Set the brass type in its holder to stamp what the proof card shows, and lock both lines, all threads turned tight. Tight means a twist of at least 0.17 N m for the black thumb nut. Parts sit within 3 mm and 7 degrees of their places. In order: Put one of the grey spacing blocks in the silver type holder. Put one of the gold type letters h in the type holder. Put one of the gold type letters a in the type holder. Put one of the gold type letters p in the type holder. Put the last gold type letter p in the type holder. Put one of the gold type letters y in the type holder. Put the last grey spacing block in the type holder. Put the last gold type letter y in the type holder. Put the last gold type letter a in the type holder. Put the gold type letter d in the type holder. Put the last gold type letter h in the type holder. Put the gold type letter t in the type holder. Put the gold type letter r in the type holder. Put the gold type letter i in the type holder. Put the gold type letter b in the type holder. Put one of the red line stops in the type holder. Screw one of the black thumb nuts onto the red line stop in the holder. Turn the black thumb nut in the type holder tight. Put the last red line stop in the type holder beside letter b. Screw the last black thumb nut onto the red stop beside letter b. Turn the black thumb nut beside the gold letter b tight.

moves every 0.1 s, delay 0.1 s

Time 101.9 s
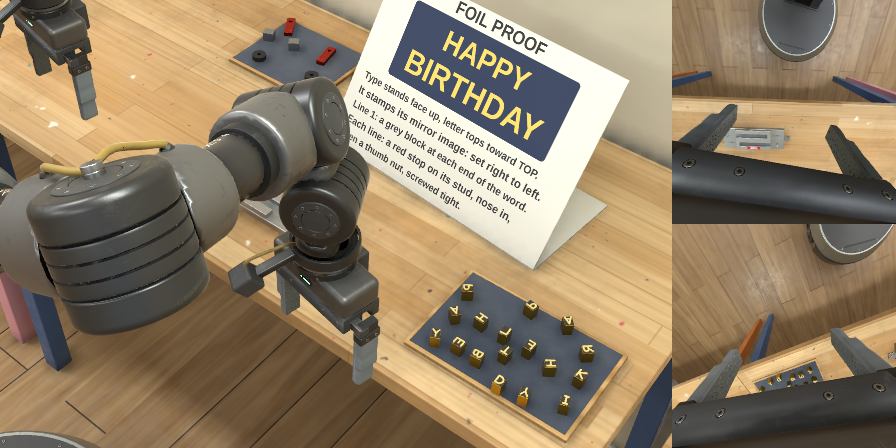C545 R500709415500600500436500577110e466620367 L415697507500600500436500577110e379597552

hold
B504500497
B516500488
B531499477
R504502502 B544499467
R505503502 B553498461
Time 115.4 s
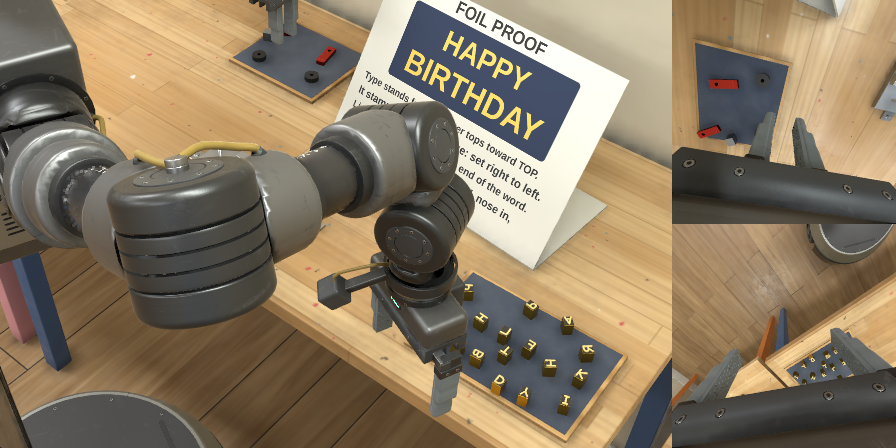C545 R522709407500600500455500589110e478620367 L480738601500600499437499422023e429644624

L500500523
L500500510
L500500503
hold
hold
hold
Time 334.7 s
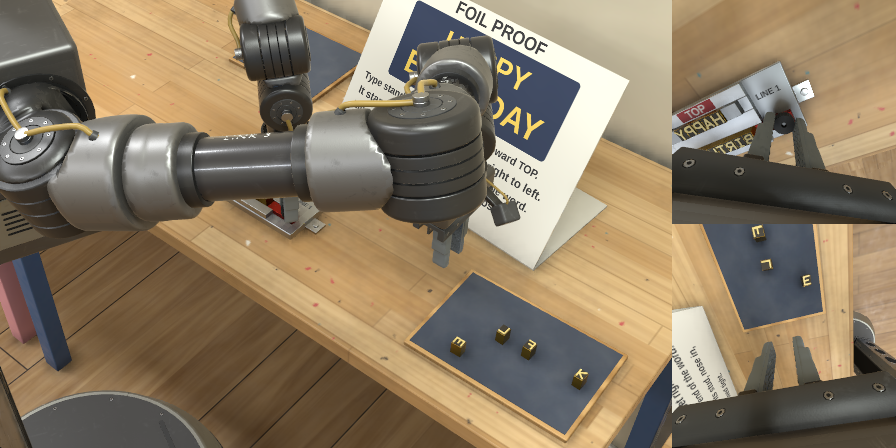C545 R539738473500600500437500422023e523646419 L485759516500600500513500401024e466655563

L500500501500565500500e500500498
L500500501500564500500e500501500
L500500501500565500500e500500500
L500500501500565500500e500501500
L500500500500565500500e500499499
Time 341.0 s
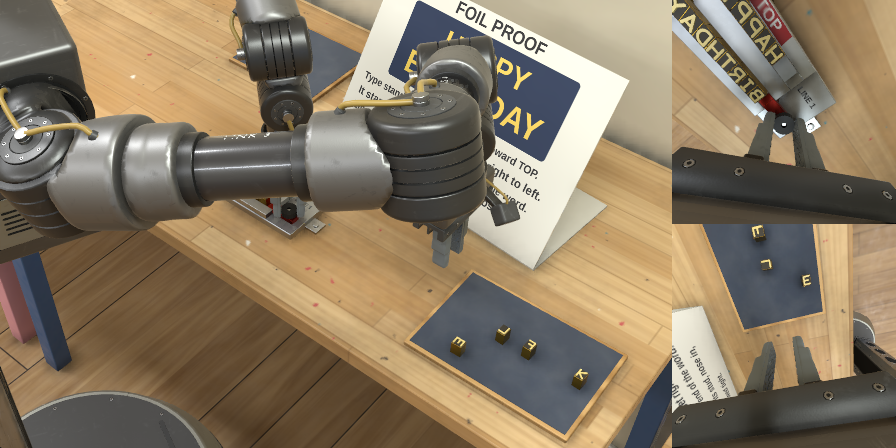C545 R539738473500600500437500422023e523646419 L485760516500600500599500489024e466659565

L500500501500565500500e500492494
L500500501501564500500e500497498
L500500501500565500500e500500498
L500499501500565500500e500500498
L500500501500564500500e500498497
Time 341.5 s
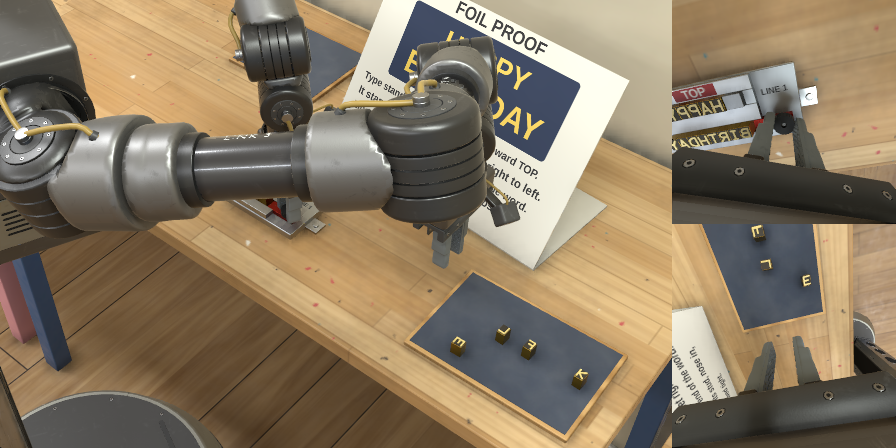C545 R539738473500600500437500422023e523646419 L485760516500600500534500406024e466655563

L500500501500565500500e500500500
L500500501500565500500e500500498
L500500501500565500500e500501501
L500499501500565500500e500500500
L500499500500565500500e500500501
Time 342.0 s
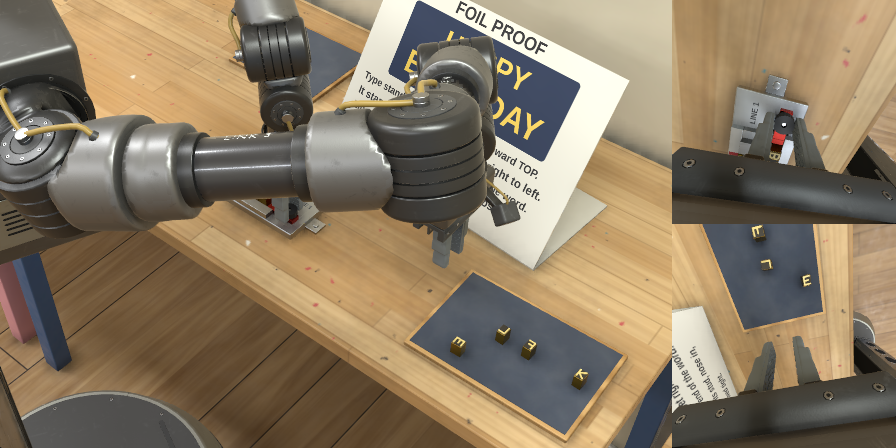C545 R539738473500600500437500422023e523646419 L485760516500600500431500427024e466655563

L500500500500565500500e500501501
L500500500500565500500e500499500
L500500500500565500500e500499500
L500500500500565500500e500497498
L500499500500565500500
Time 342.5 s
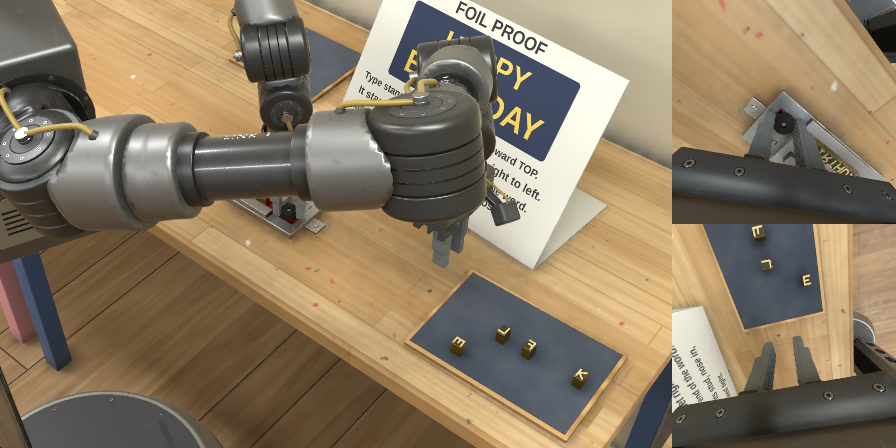C545 R539738473500600500437500422023e523646419 L485760516500600500404500529024e466655562

L500499500500552500500
L500499501500529500500
hold
hold
hold
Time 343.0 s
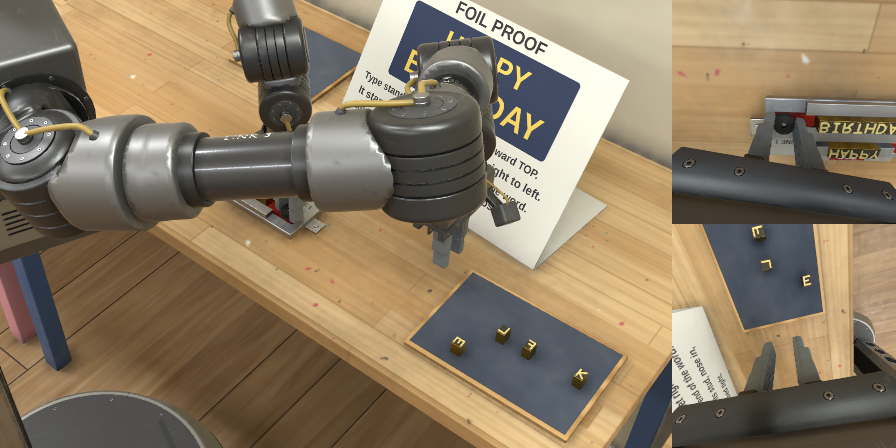C545 R539738473500600500437500422023e523646419 L485760516500600500436500577024e466652561

hold
L500499501500500500510
L500499500500500500507
hold
L499500500
L499500500500496500500
L499500500500475500500
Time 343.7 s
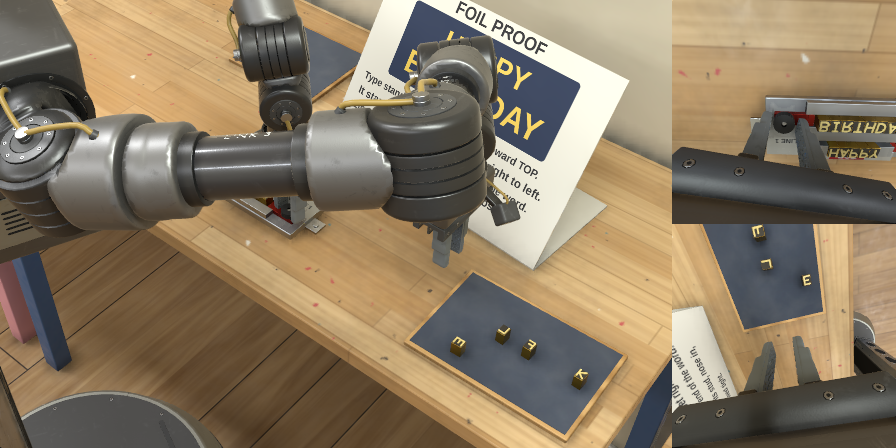C545 R539738473500600500437500422023e523646419 L485760516500600500436500577031e466652561

L500500500500452500500
L500500500500439500500
L500501500500436500500
L500500500500436500500
L500500500500434500500
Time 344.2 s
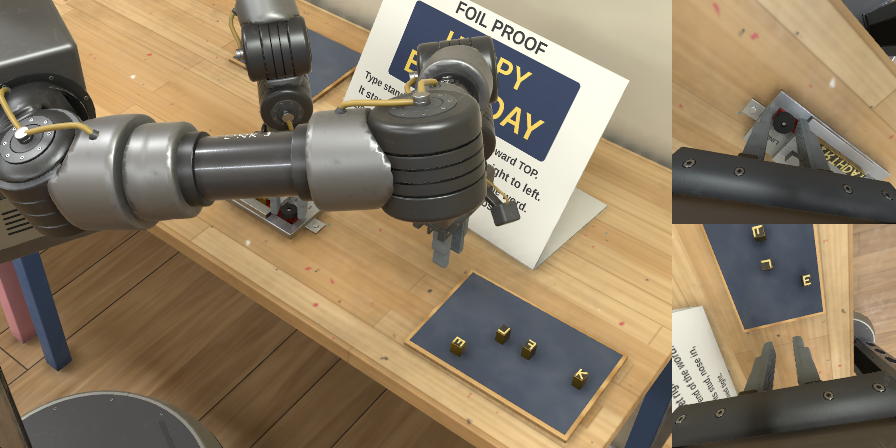C545 R539738473500600500437500422023e523646419 L485760516500600500401500513031e466658564

L499500500500434500500
L499500500500435500500
Re500501500 L500500500500435500500e500509503
L500500500501435500500e501503500
L500500500501436500500e501500499
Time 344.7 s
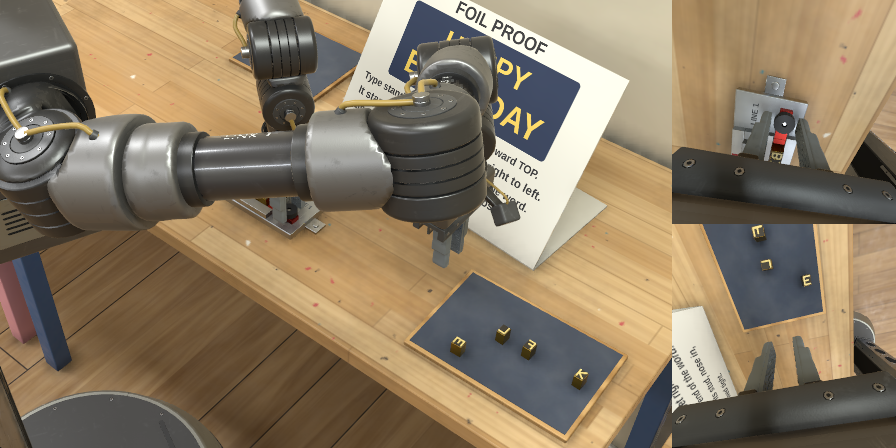C545 R539738473500600500437500422023e523646419 L485760516500600500445499417031e466666568

L500500499500435500500e500500500
L500500500500436499500e500501501
L499500500500434500500e500499500
L499499500500435500500e501501501
L500500500500435500500e501499500
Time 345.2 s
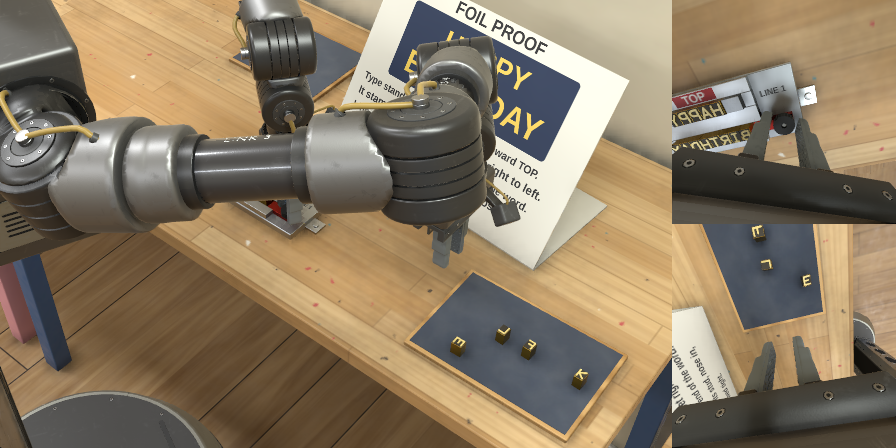C545 R539738473500600500437500422023e523646419 L485760516500600500550500413031e466666568

Re500499501 L500500500500436500500e500501500
Re500501500 L500500500500435500500e500498498
L500500500500436500500e500501500
L500500500500435500500e501498500
Re500500501 L499500500500434500500e500501500
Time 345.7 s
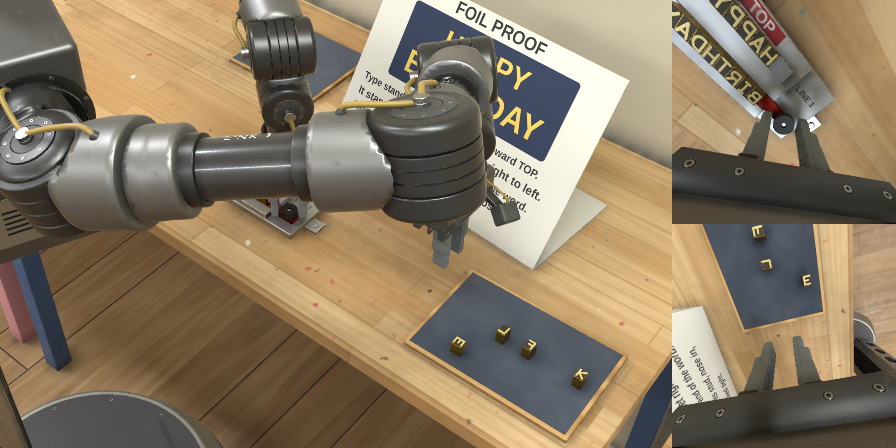C545 R539738473500600500437500422023e523646419 L485760516500600500600500505031e466666568

L499499500500434500500e500499500
L500500500500435500500e499504501
L500500501500439500500
L500500500500460500500
L500500500
